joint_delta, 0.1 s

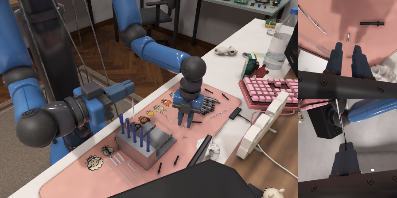R joints 17 2 106 92 -96 -72, 467 -100 1042, 18 98 -1, -98 18 0, 2. L joints -12 16 83 3 -97 -58, 528 112 793, 2 -5 -100, 94 34 0, 22. Torso joints 674. Base. Camera 792 -404 1375, -50 58 -64, 76 65 1

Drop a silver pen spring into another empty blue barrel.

R502499487498493483499 L498498478497526506500 B500500500
